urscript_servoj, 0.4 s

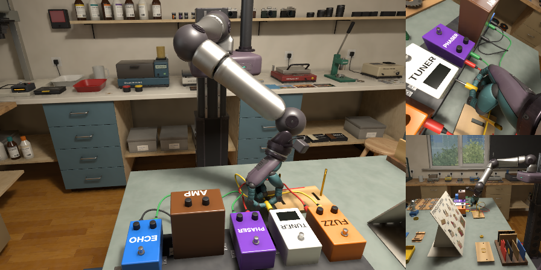R joints 20 97 58 75 66 -73 -20, 598 62 35, 25 22 -94, 6 -98 -21, 0, tips 19 35 106, 19 57 108, 7 45 63, -10 43 56, -22 42 51. Torso joints 911. Base. Camera 1133 -158 499, -91 8 -41, 10 100 -1
servoj([0.3471, 1.6872, 1.0069, 1.3116, 1.1595, -1.2772, -0.3427])
rq_move(254)
set_thumb([0.019, 0.035, 0.106])
set_index([0.019, 0.057, 0.108])
set_middle([0.007, 0.045, 0.063])
set_ring([-0.010, 0.043, 0.056])
set_little([-0.022, 0.042, 0.051])
set_torso([0.911])
set_base([0.000, 0.000, 0.0000])

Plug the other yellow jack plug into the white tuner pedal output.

servoj([0.3334, 1.6919, 1.0095, 1.2688, 1.1676, -1.2652, -0.3785])
rq_move(255)
set_thumb([0.021, 0.058, 0.091])
set_index([0.024, 0.034, 0.090])
set_base([0.000, 0.000, 0.0001])
